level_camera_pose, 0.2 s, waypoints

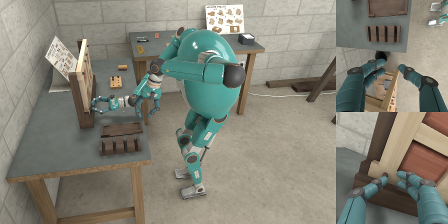R -423 845 1271, -98 5 -18, -18 -44 88, 18, tips 0 -17 144, 12 19 146, -12 18 147. L -97 682 967, -27 96 -6, 95 28 16, 27, tips 0 23 146, 12 -22 147, -12 -22 147. Base. Camera 1703, 1 57 82, 100 -1 0
R394711568402505482482456588018t500500500i500500500m500500500 L476670492473596494595528516027t500500500i500500500m500500500 B500500500

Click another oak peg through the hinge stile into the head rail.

R396711569401505484483456588027t500492504 L475671492473596494595528516028t500501500
